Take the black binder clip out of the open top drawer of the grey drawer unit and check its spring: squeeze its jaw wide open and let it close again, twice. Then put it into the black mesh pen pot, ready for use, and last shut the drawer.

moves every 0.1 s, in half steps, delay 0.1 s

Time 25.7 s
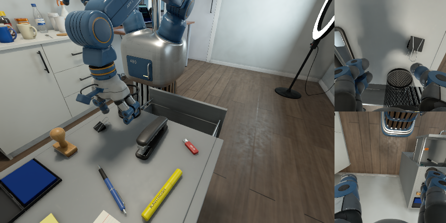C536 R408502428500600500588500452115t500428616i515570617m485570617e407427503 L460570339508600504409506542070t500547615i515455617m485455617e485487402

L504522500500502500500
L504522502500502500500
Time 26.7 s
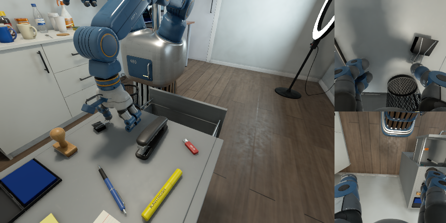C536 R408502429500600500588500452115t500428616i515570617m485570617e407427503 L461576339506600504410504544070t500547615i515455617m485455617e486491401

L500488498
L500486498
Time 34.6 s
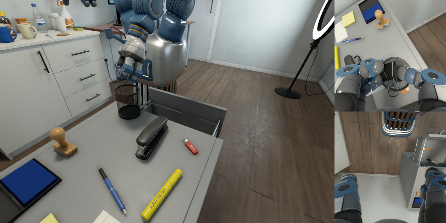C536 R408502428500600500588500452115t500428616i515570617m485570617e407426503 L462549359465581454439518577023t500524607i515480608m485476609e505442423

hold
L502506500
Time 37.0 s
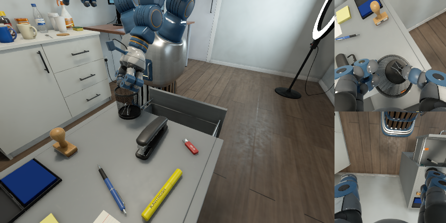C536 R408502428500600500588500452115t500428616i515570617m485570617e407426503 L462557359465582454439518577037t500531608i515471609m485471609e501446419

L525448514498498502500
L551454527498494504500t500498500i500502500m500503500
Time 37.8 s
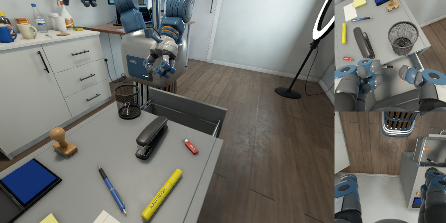C536 R408502428500600500588500452115t500428616i515570617m485570617e407427503 L490551373465578449430514570026t500525608i515477609m485477610e521437429

L602526554499488508500t500499500i500501500m500501500
L602526552501488508500t500497498i500503499m500503498
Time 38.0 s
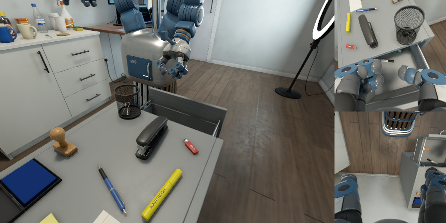C536 R408502428500600500588500452115t500428616i515570617m485570617e407426503 L501553379465577447426512566024t500524608i515477609m485477609e527437429

L602524552501488508500t500499501i500501501m500501500
L604524554499488508500t500499500i500501500m500502500
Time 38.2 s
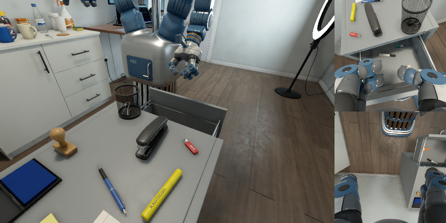C536 R408502428500600500588500452115t500428616i515570617m485570617e407426503 L512556385465576445423510563022t500523607i515478609m485479609e533439430

L602526554499488508500t500496499i500503499m500503499
L602528552499488508500t500500501i500501500m500500501
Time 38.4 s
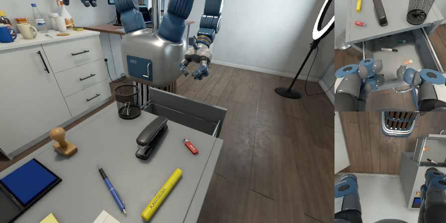C536 R408502428500600500588500452115t500428616i515570617m485570617e407426503 L523559391466575443420508559021t500522607i515479609m485479609e539441430

L602530552499488508500
L597536549501490508500i500499501m500499501
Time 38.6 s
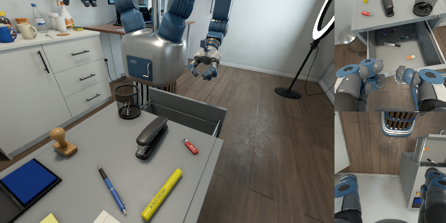C536 R408502428500600500588500452115t500428616i515570617m485570617e407426503 L534562397466573441417506555018t500520607i515480609m485481609e545445429

L584560538501492508500t500501500
L565584526499492506500e552606453
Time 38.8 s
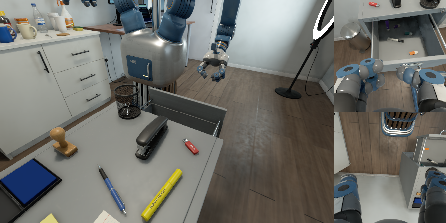C536 R408502428500600500588500452115t500428616i515570617m485570617e407426503 L545566402466572440414503552019t500522608i515480609m485480610e552450428

L535602507498494504500
L509610491
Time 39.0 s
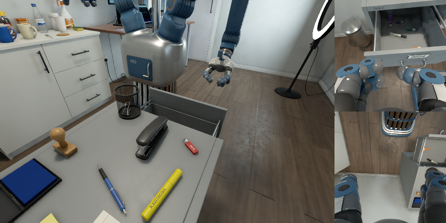C536 R408502428500600500588500452115t500428616i515570617m485570617e407426503 L553575405466571438413501549020t500522608i515480609m485480610e558462423

L494608484
L490598483
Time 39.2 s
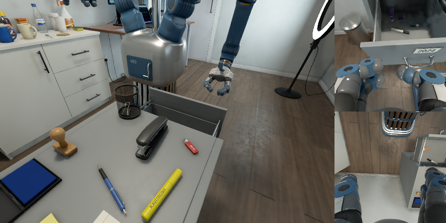C536 R408502428500600500588500452115t500428616i515570617m485570617e407426503 L554587404465570438413500549020t500522608i515479609m485480610e561475418

L493574487
L495546492
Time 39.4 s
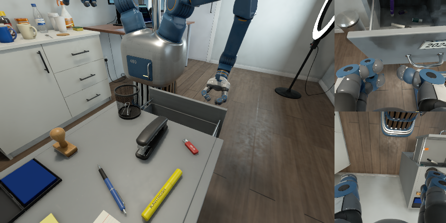C536 R408502428500600500588500452115t500428616i515570617m485570617e407426503 L553598403465570438413500548020t500522608i515479609m485480610e562486415

L498522496
hold
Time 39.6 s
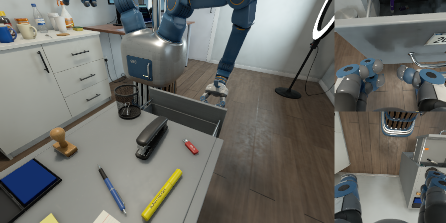C536 R408502428500600500588500452115t500428616i515570617m485570617e407426503 L553604402466570438413500548020t500522608i515479609m485480610e562492414

L500500500
hold
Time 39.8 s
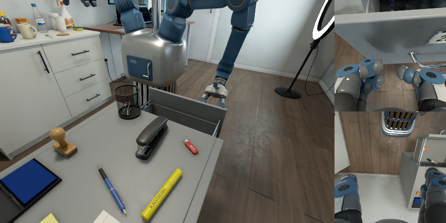C536 R408502428500600500588500452115t500428616i515570617m485570617e407426503 L552605401466570438412500548020t500522608i515479609m485480610e562493414

L500500498
L493498487
L485498473e481494486
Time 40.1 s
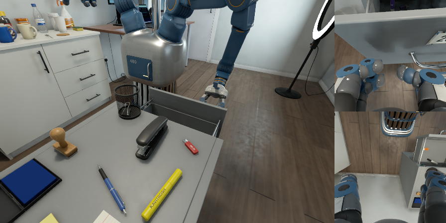C536 R408502428500600500588500452115t500428616i515570617m485570617e407426503 L552605401466571438412500548020t500522608i515479609m485480610e562493414

L481500466
R500500500 L478500462
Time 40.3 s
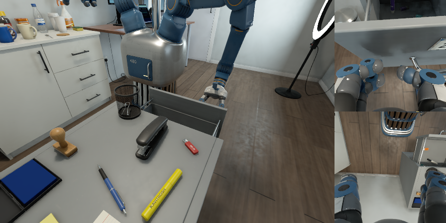C536 R408502428500600500588500452115t500428616i515570617m485570617e407426502 L550605397466571438412500548020t500522608i515479609m485480610e560492412

L476500456
L473498450
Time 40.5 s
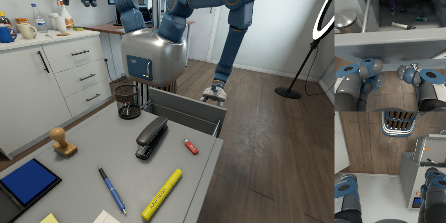C536 R408502428500600500588500452115t500428616i515570617m485570617e406426502 L548605393466571438412500548020t500522608i514480609m485480610e558491411

L464498439
L459500434
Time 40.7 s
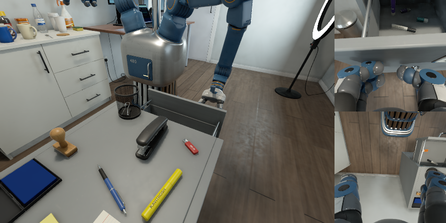C536 R408502429500600500588500452115t500428616i515570617m485570617e407426502 L545605388466571438412500548019t500522608i512480608m485480610e556491410

L459500432
L461500431i503499502e460496480
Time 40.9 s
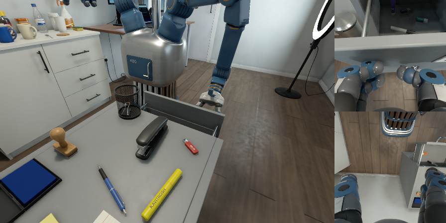C536 R408502428500600500588500452115t500428616i515570617m485570617e407426502 L541605381466571438412500548020t500522608i512480608m485480610e553490408

L461500431i504498502
L459500432
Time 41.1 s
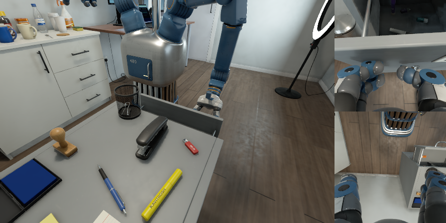C536 R408502428500600500588500452115t500428616i515570617m485570617e407426502 L538605374466571438412500548019t500522608i513480608m485480610e549489406

L459498432i505498502
L461498431i505498502
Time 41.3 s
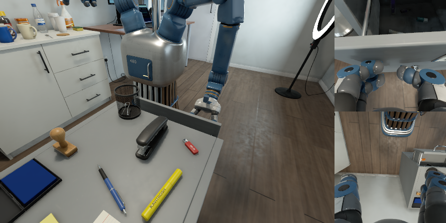C536 R408502428500600500588500452115t500428616i515570617m485570617e407426503 L533605367466571438412500548020t500522608i513480609m485480610e545489404

L463498433
L464498439i505498502
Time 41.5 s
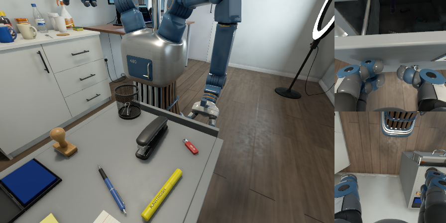C536 R408502428500600500588500452115t500428616i515570617m485570617e407426503 L530605360466571438412500548020t500522608i514480609m485480610e543490403

L473498452i505498502
L481498466
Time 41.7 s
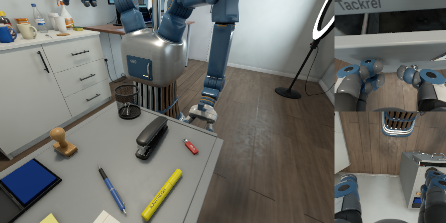C536 R408502428500600500588500452115t500428616i515570617m485570617e407426503 L526605354466571438412500548020t500522608i515479610m485480610e540490402

L485498473i504498501
L486498475e483506494
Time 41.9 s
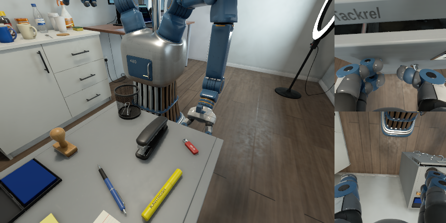C536 R408502428500600500588500452115t500428616i515570617m485570617e407426503 L525605351466571438412500548020t500522608i516479610m485480610e539491401

L485498473
L487498475
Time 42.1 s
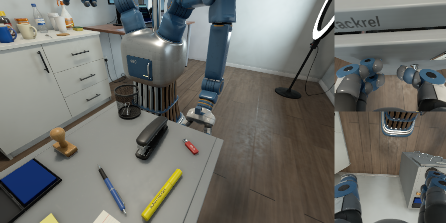C536 R408502428500600500588500452115t500428616i515570617m485570617e407426503 L523605348466571438412500548020t500522608i516479610m485480610e537491401

L493498487i503499500
Li500500499
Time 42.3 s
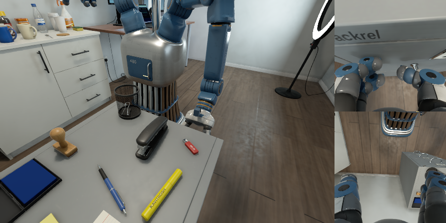C536 R408502428500600500588500452115t500428616i515570617m485570617e407426503 L522605346466571438412500548020t500522608i518479610m485480610e536492400

Li499500500
hold
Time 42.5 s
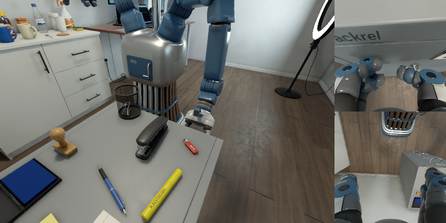C536 R408502428500600500588500452115t500428616i515570617m485570617e407426503 L522605346466571438412500548020t500522608i517479610m485480610e536492400

Li499501500
Li499501500
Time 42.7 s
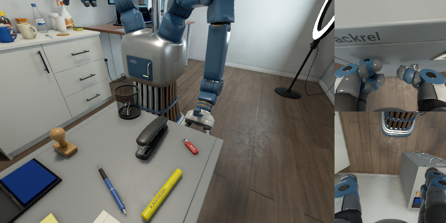C536 R408502428500600500588500452115t500428616i515570617m485570617e407426503 L522604346466570438412500548020t500522608i516479610m485480610e536492400

hold
hold
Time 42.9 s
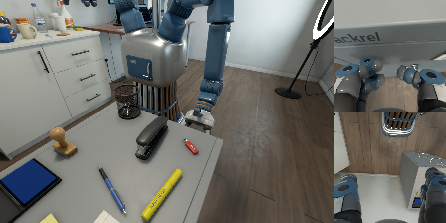C536 R408502428500600500588500452115t500428616i515570617m485570617e407426503 L522604346466570438412500548020t500522608i516479610m485480610e536492400

hold
hold
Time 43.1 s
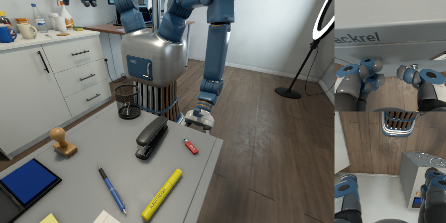C536 R408502428500600500588500452115t500428616i515570617m485570617e407426503 L522605346466571438412500548020t500522608i516479610m485480610e536492400

hold
hold
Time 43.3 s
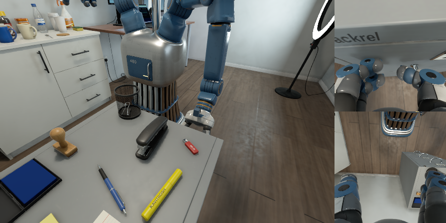C536 R408502428500600500588500452115t500428616i515570617m485570617e407426503 L522605346466571438412500548020t500522608i516479610m485480610e536492400

L510492519t500503500i500497500m500496500
L522482540t500509500i500491500m500491500
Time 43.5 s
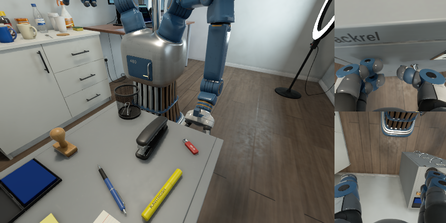C536 R408502428500600500588500452115t500428616i515570617m485570617e407426503 L522604346466571438412500548020t500522608i516479610m485480610e536492400

L534472563t500512500i500488500m500488500
L544464580
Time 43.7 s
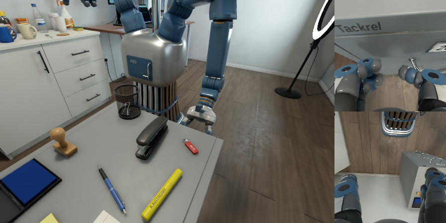C536 R408502428500600500588500452115t500428616i515570617m485570617e407426503 L525602352466571438412500548029t500527608i516475610m485475610e538489401

L549460588e535456525
L549462586e531458525
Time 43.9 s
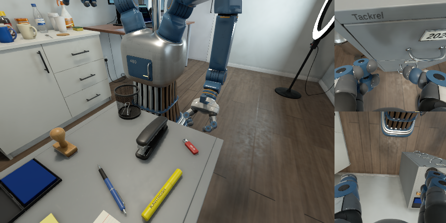C536 R408502428500600500588500452115t500428616i515570617m485570617e407426502 L530598361466571438412500548041t500533608i516469610m485469610e541484404

L535472567
L524480544
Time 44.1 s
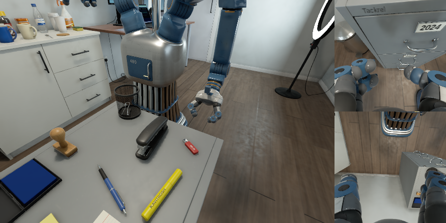C536 R408502428500600500588500452115t500428616i515570617m485570617e407427503 L535594370466571438412501548044t500534608i516468610m485468610e545479406

L512490523
hold
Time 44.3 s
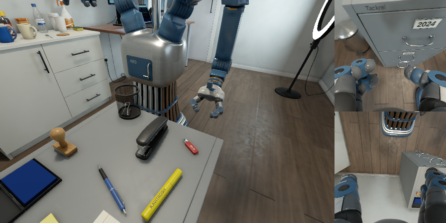C536 R408502428500600500588500452115t500428616i515570617m485570617e407427503 L537592374466571438412501548045t500534608i516467610m485467610e547477408

hold
hold
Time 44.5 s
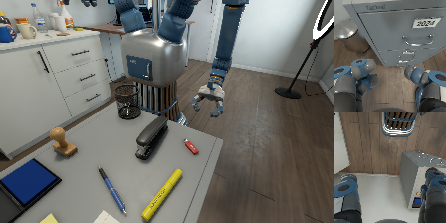C536 R408502428500600500588500452115t500428616i515570617m485570617e407427503 L537592374466571438412500548045t500535608i516467610m485467610e547477409

hold
hold
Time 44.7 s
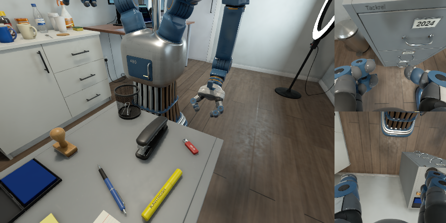C536 R408502428500600500588500452115t500428616i515570617m485570617e407427503 L537592374466571438412500548045t500535608i516467610m485467610e547477409

hold
hold
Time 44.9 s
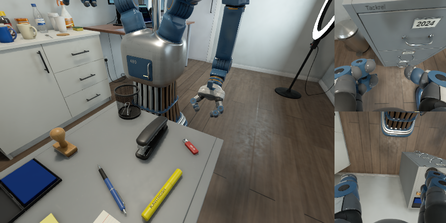C536 R408502428500600500588500452115t500428616i515570617m485570617e407427503 L537592374466571438412500548045t500535608i516467610m485467610e547477409

hold
hold
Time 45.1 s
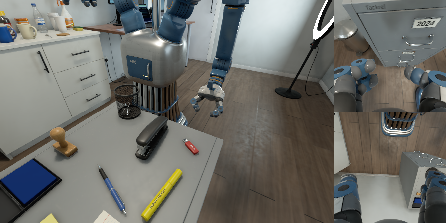C536 R408502428500600500588500452115t500428616i515570617m485570617e407427503 L537592374466571438412500548045t500535608i516467610m485467610e547477409

done
